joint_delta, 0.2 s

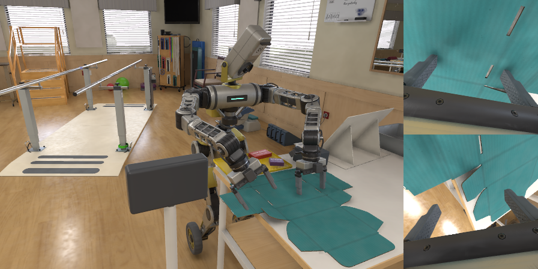R joints 87 28 -88 43 112 -64 12, 668 -192 882, 31 46 -84, -3 88 47, 110. L joints 92 12 -108 56 93 -68 48, 607 91 817, 20 1 -98, -4 100 0, 110. Torso joints 328. Base. Camera 1340 -657 1399, -88 33 -35, 35 94 1

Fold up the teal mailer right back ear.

R500498499497499501501500 L490471504470499498499501 B500500500
